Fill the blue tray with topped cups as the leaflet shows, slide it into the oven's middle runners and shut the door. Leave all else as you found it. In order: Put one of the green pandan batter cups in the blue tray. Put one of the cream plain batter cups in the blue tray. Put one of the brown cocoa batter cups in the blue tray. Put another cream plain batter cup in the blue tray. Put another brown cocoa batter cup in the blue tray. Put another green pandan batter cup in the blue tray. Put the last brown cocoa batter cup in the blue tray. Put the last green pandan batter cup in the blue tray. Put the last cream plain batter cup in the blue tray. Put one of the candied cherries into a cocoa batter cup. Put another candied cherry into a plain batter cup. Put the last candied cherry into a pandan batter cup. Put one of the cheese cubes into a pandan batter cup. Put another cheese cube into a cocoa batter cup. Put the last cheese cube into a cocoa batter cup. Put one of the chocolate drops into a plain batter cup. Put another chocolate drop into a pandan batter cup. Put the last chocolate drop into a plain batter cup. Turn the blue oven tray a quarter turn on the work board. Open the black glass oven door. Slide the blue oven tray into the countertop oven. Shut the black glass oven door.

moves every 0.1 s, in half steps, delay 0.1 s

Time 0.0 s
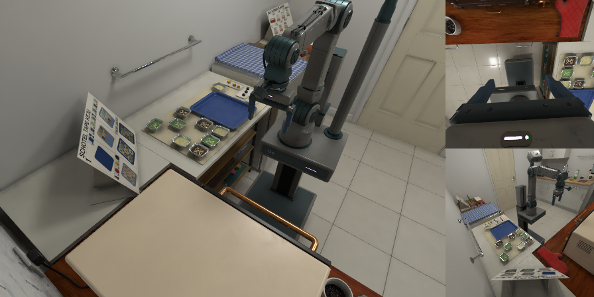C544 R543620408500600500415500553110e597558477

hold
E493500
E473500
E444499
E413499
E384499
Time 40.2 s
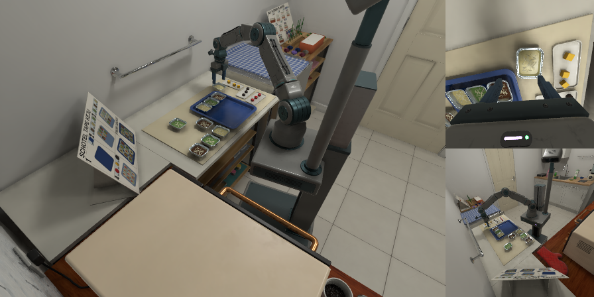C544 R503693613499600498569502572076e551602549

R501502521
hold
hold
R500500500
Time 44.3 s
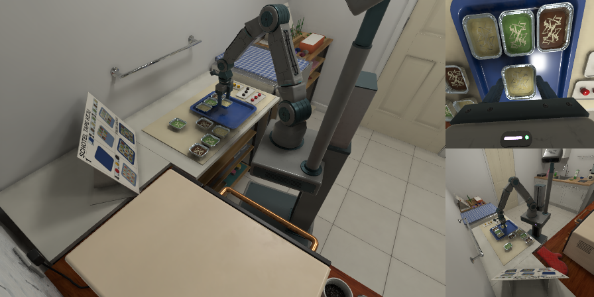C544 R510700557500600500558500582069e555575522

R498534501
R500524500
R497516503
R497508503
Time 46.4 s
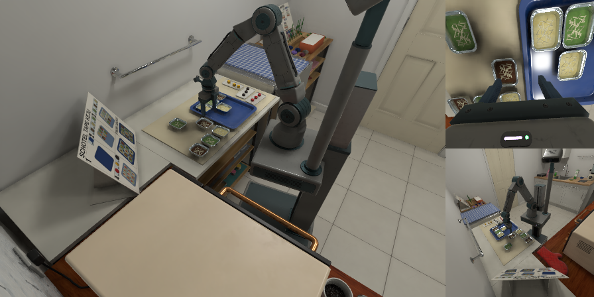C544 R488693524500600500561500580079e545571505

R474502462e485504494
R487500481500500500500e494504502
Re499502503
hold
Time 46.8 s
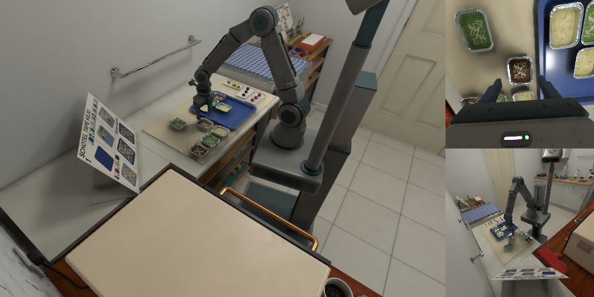C544 R484694519500600500561500579079e544572504

hold
R499528503499500498497
R498554505
R498562505
R501550502
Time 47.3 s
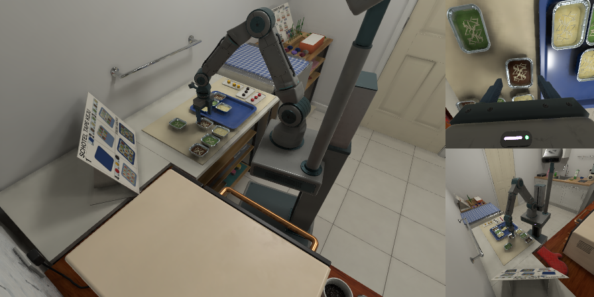C544 R484701520501600500561500579076e538576507

R502534499
R500520500
R500508500
hold
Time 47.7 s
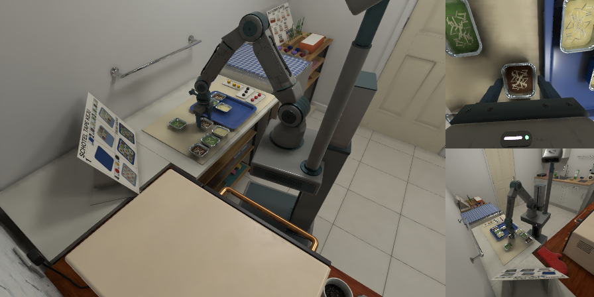C544 R484708520501600500561500579076e535579508

hold
R500500500498502501491
hold
R500500500500500500500
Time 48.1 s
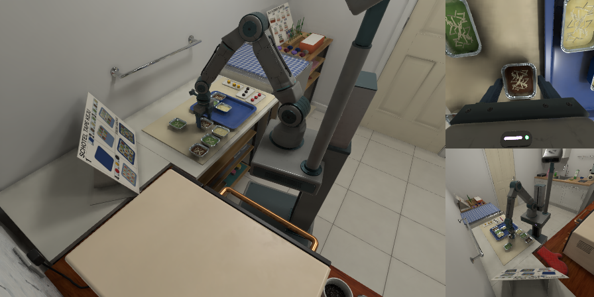C544 R484708519500600499562501579069e535579509

R500500500500498500497
R500500500500500500500
hold
hold
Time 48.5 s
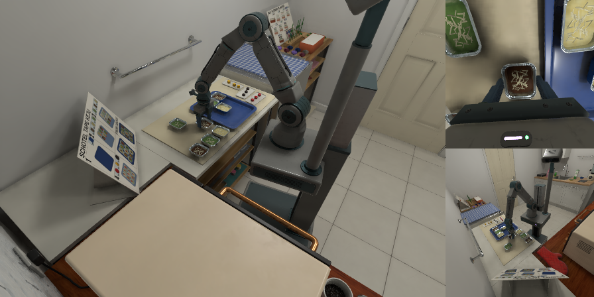C544 R484708519500600499562500579069e535579509

R500472500
R502446506
R521436531501498502500
R543446557500496500500
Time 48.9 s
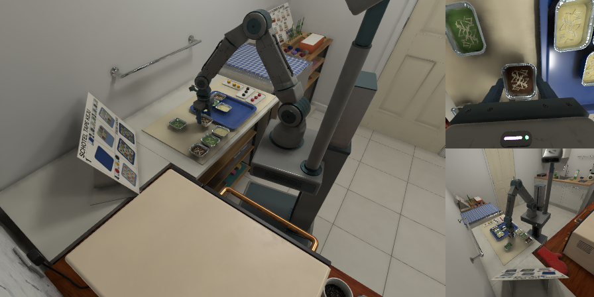C544 R486699522500600500561500579069e541574507

R555472574500494500500
R553496575500494500500
R542506560
R531506540502498499500
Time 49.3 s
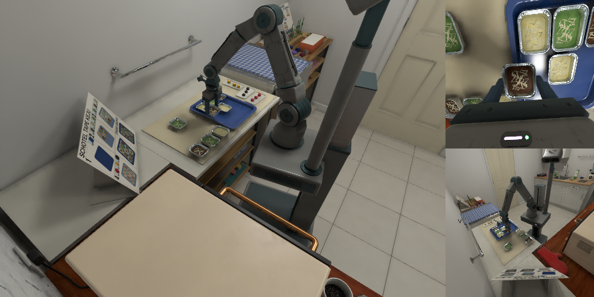C544 R497696538500600500558501581069e550572512

R515502520502498499500
R504500505
hold
hold
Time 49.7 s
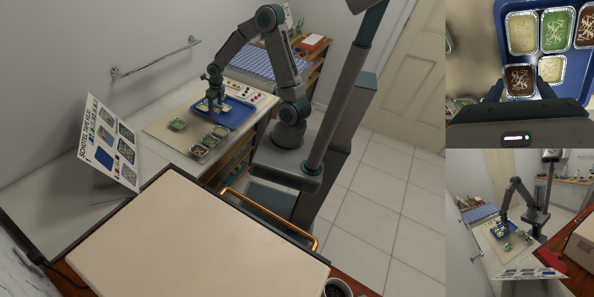C544 R498696539500600500557500582069e550572513

R502522499
R503542501499500498500
R501544502
R501534504
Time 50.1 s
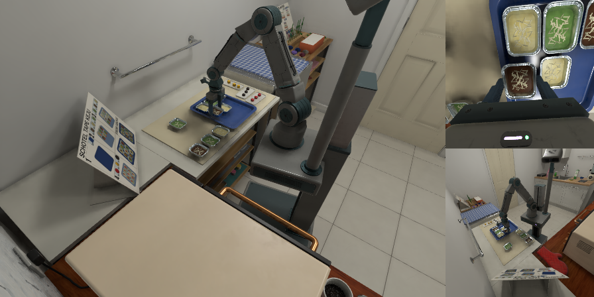C544 R498703540501600500558500582069e547575516

R501524504
R500516506
R499508504
R501504502500500500504
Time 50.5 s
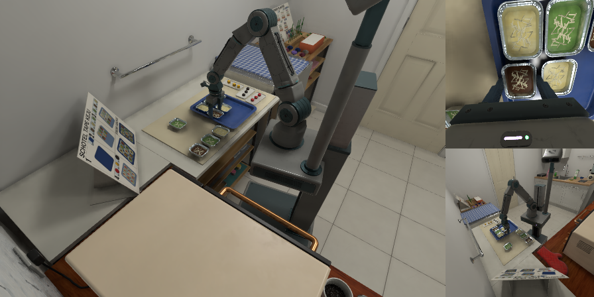C544 R499707540501600500557500582069e545577518

hold
R500500500502500499500
R499494498512500492500
R500488500522500484500
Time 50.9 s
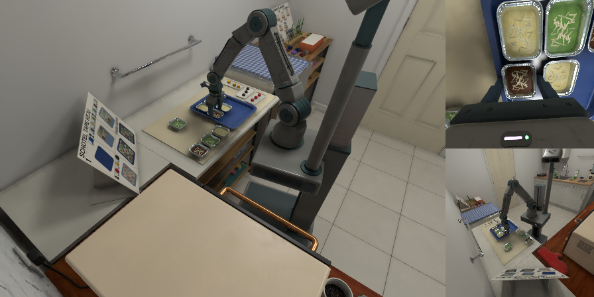C544 R499706540505600506557493582073e543577515

R501490504519500487500
R508496510
R510500511
hold
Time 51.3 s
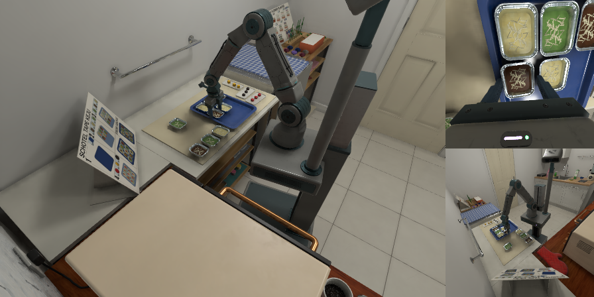C544 R500705542508599511557486581073e540576510

hold
R500478500
R496454499500500500510
R478434491499498503500
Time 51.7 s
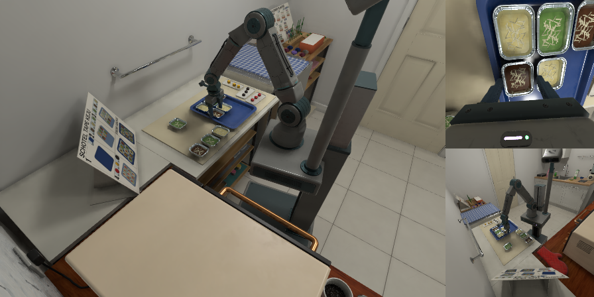C544 R499699542508599512557486581083e542574509

R456432477497498503500
R428458464495500504500
R405488451493500505500
R392506446492498503500
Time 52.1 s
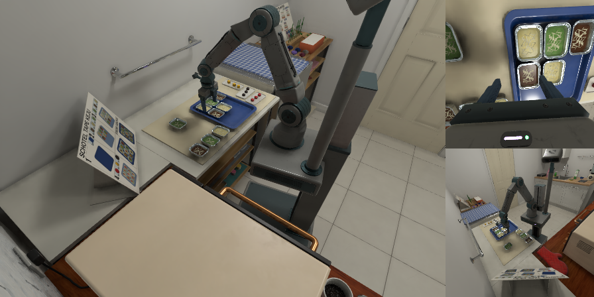C544 R485691535505600508557490582083e541573506

R392508446493498505500e448536508
R394506446494498506500
R398506449494498506500
R408506454493498505500
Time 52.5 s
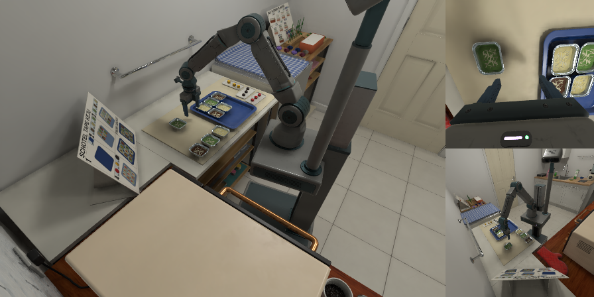C544 R460693522502600503556497583083e530581506

R423504461495500504500
R444502473497500503500
R464502481497500503500
R482502491
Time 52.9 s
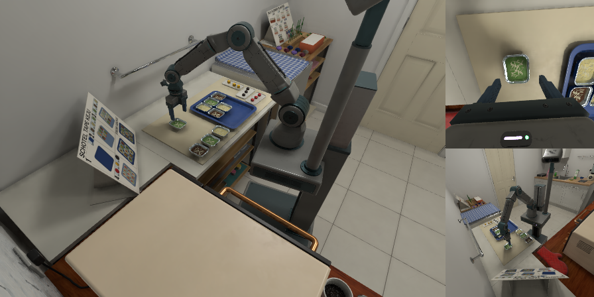C544 R450693516500600500556500583083e522587505

R495500498
hold
hold
R497526503
R496552508
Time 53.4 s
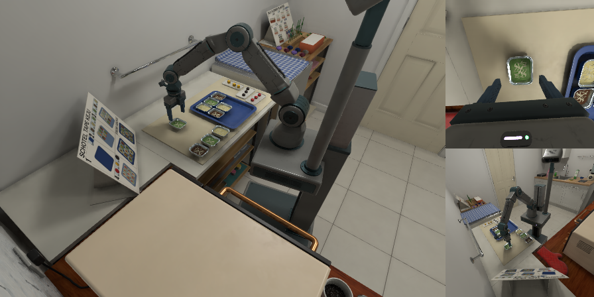C544 R449694516500600500556500583083e521589506

R498562505
R499552503
R500536500
R500520500
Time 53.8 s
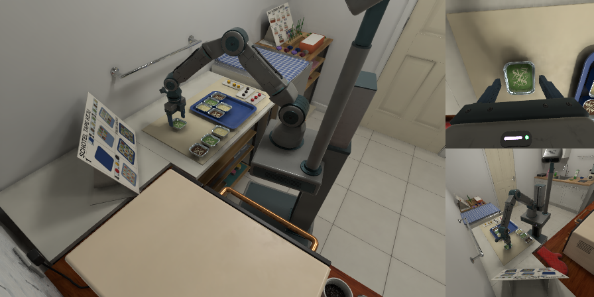C544 R448706517500600500556500583083e517594507

hold
hold
R501500502500500500484
hold
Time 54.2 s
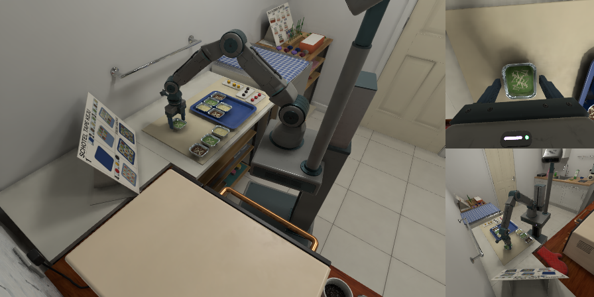C544 R448707517500600500556500583083e517595507

hold
R500500500500500500497
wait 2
R500474500
R503448503
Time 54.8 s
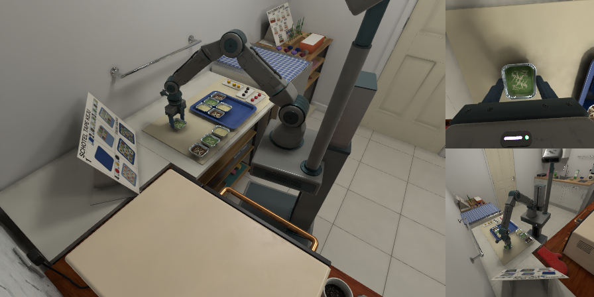C544 R449707517500600500556500583069e517594507

R526434521
R554438540
R580462561
R597488572500502500500
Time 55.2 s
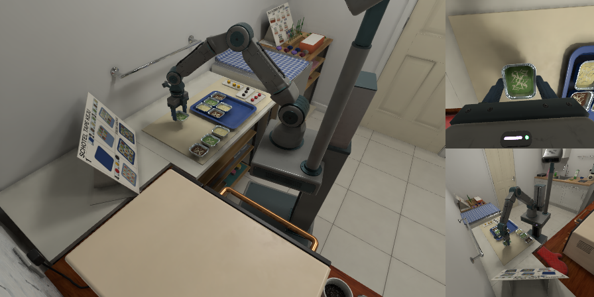C544 R456694523500600500556500583069e528584509

R603502578
R603504578
R603504578
R603502578
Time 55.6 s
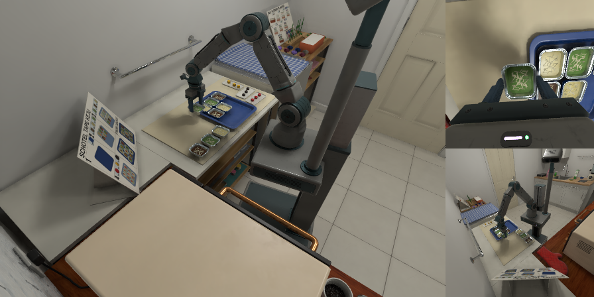C544 R478695540499600500556500583069e541578515

R603502577e560484532
R603502577500502500500
R603504578
R601504577
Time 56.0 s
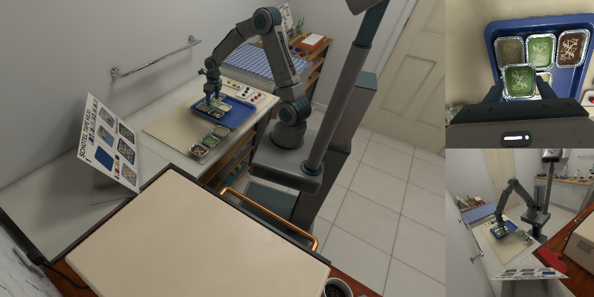C544 R500695557499600500557500582069e553575521

R594504569
R580502561
R560500545
R540500530
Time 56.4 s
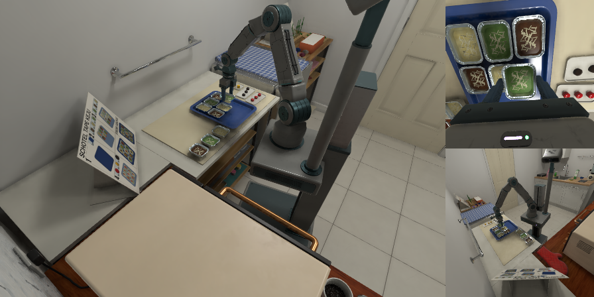C544 R519696571499600500557500582069e562575526

R520500516
hold
R500500500
hold
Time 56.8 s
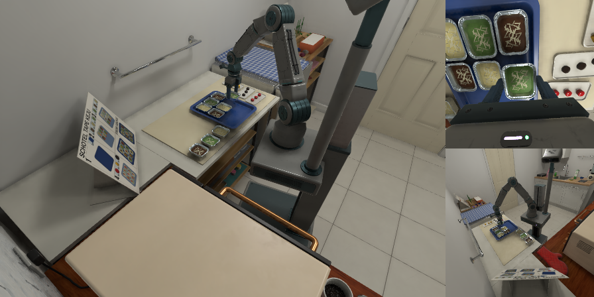C544 R523696574499600500557500582069e563575527

R500504500
R501520502499502498500
R501538502
R501542502
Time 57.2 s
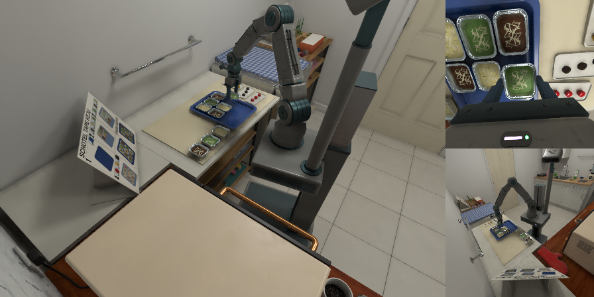C544 R523700574500600500558500582069e561577529

R500536500
R495524498
R493516498
hold
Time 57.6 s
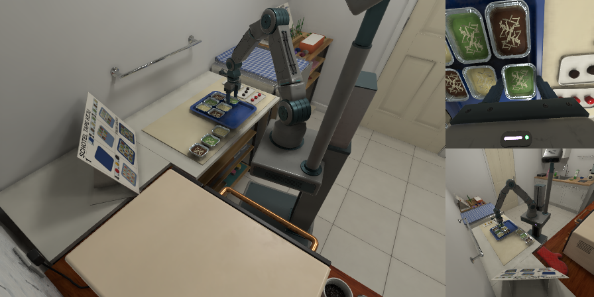C544 R522706574500600500558500582069e559580532

R500502500500500500504
hold
hold
hold
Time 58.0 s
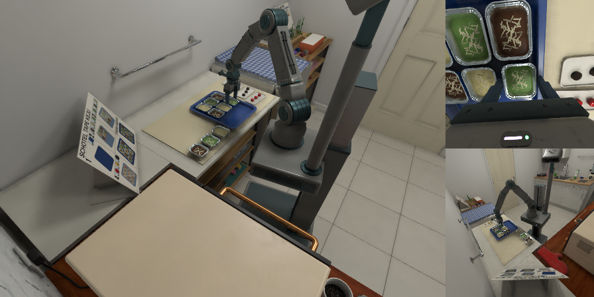C544 R522707574500600500558500582073e559580532

R499500498498500501500
R499496498488500508500
R499492498478500516500
R495492491481500513500
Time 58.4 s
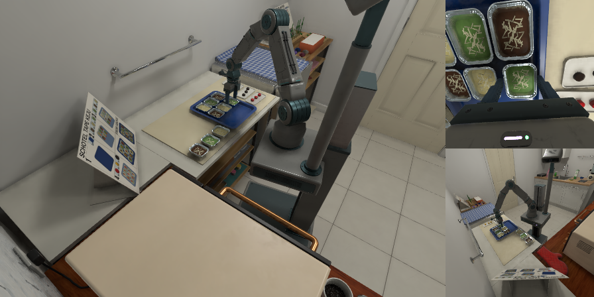C544 R522706574495600492557510581073e564582536

R485496480
R485498480
hold
hold
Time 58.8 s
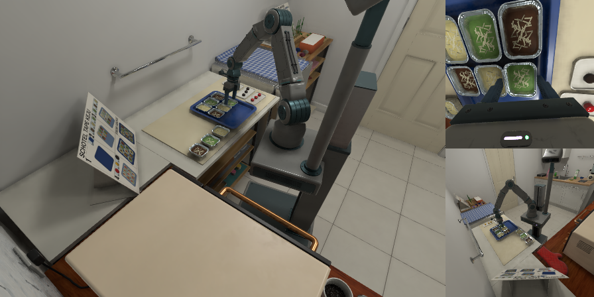C544 R520705571493599488557514581073e564581536

hold
R500474500
R498446494501500502506
R486434467503500501500
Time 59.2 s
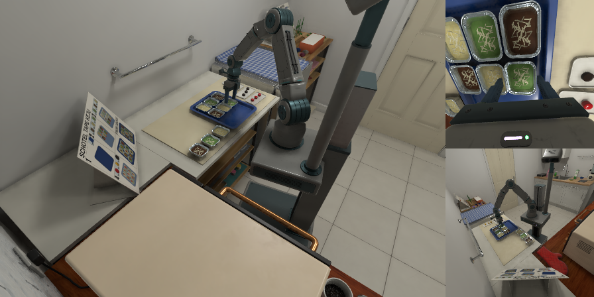C544 R520700571492599489557514581079e566578533

R474440431
R461464399503500497500
R456490384503500497500
R452502379503500497500e477480447
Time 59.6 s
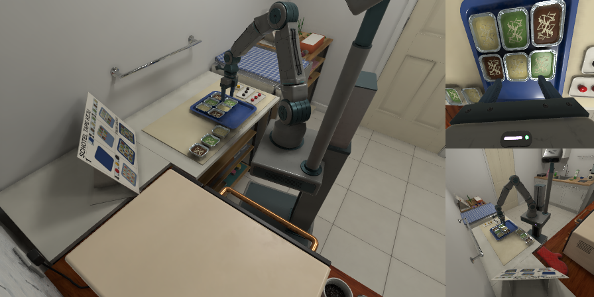C544 R512692551493599491557511581079e563570518

R454502378503500497500
R453502377503500497500
R452504375504500499500
R451504377504500499500
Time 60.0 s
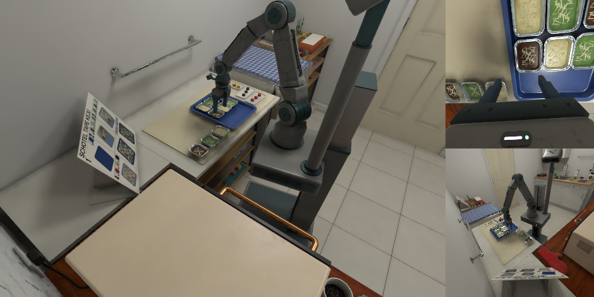C544 R502692525496600494557507582079e557567507

R454502378503500497500
R454502378503500497500
R453502377504500499500
R451502377504498499500
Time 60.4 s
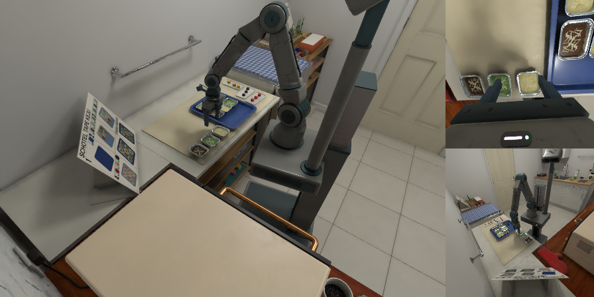C544 R491693495498600498557503582079e550567495

R452504379
R457504388501500497500
R463502401503500497500
R471502423e470512474
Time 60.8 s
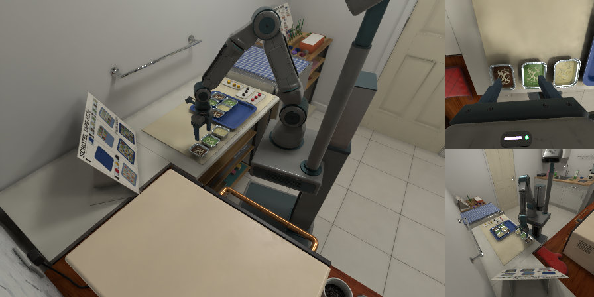C544 R483694472500600500557500582079e541569486

R480502448e478510486
R490500476
R497500491
hold
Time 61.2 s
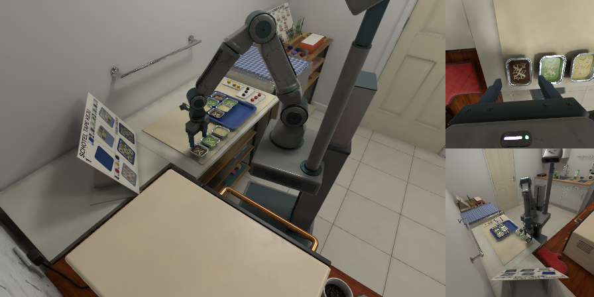C544 R481694467500600500557500582079e538571484

hold
R499526503500502500500
R499550503
R501560502
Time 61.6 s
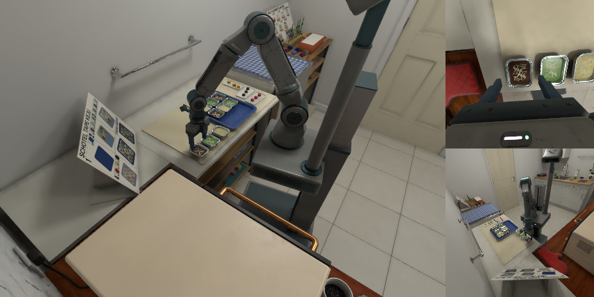C544 R480699467500600500558500582079e534573484

R501550502
R500534500
R500518500
R500506500
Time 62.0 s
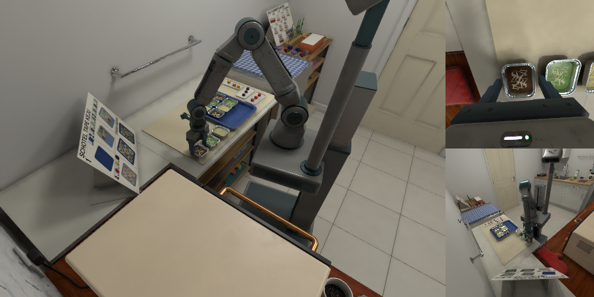C544 R480707467500600500558500582079e528577483

hold
R500500500
R500500500500500500488
hold
hold
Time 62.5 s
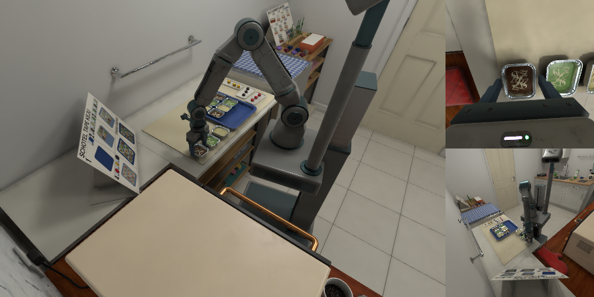C544 R480707467500600500558500582069e528577483

R500500500500500500497
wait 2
R500476500
R503450503
R518434528
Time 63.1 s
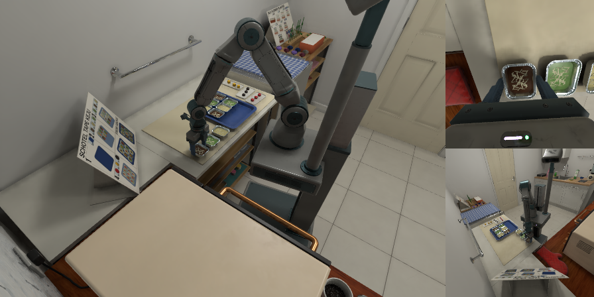C544 R480704467500600500558500582069e532574483

R536436555
R552460582
R564488599
R568502605
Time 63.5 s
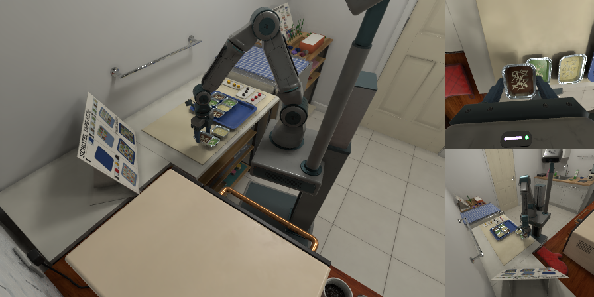C544 R489694480499600500558500582069e546567489

R569504607
R571502607
R569502607
R568502605
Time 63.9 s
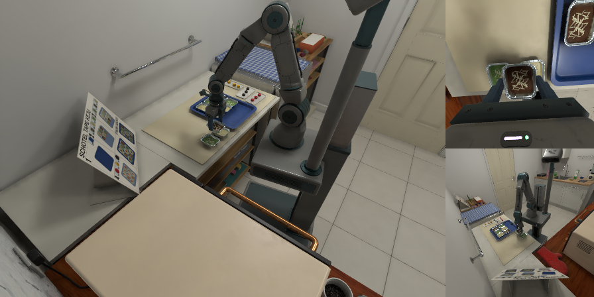C544 R505694506499600500558500582069e556564496

R568504605
R569504607
R568502605e533502541
R563502595
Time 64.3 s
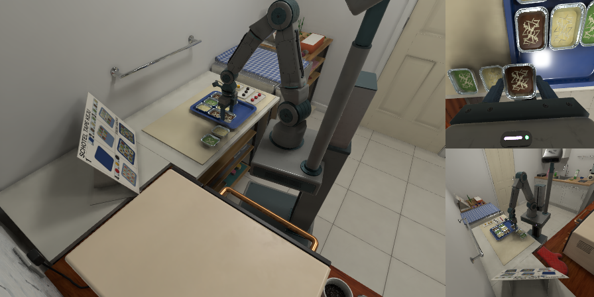C544 R518695527499600500558500582069e563564504

R554502583
R541502562
R527500541
R514500523
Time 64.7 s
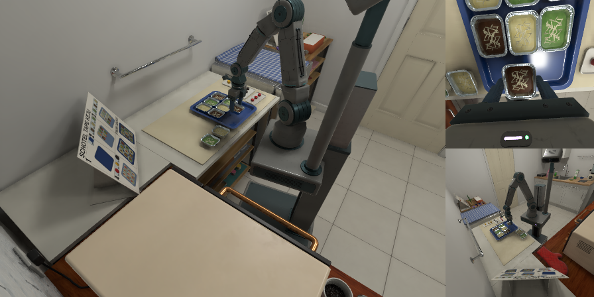C544 R529696543500600500558500582069e567565509

hold
hold
hold
R499520498500498500500
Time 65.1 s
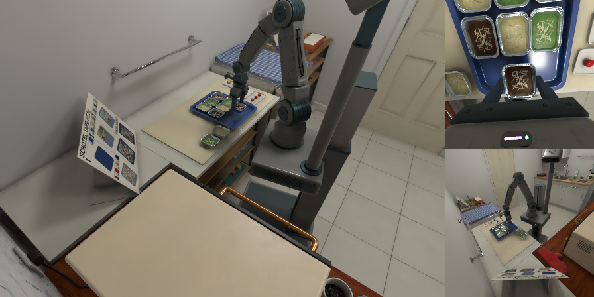C544 R530696544500600500558500582069e567565510

R497540499
R498544501
R498536501
R498524501
